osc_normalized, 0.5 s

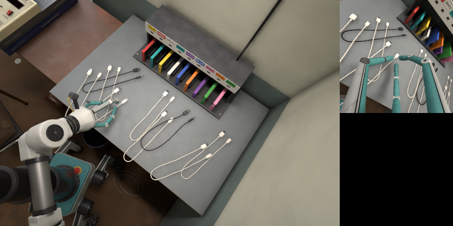R 395 -221 54, 69 -23 -68, -17 -97 15, 19, tips 0 -16 199, 14 8 199, -14 8 199. Base. Camera 180 -464 841, 32 3 -95, 33 -94 8

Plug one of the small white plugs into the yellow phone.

[0.084, -0.047, -0.028, 0.001, 0.006, 0.022, 0.89, 0.000, 0.032, 0.000, -0.025, -0.015, -0.003, 0.025, -0.015, -0.003, 0.000, 0.000, 0.000]
